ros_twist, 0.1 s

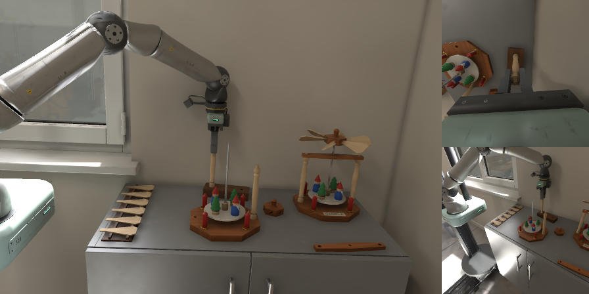R 559 395 161, 0 0 -100, 0 100 0, 17. Camera 522 -693 492, 5 96 -29, 100 -4 5

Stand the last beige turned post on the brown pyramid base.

twist: {linear: {x: 0.000, y: 0.000, z: 0.010}, angular: {x: 0.00, y: 0.00, z: 0.00}}
gripper: {position: 0.000}
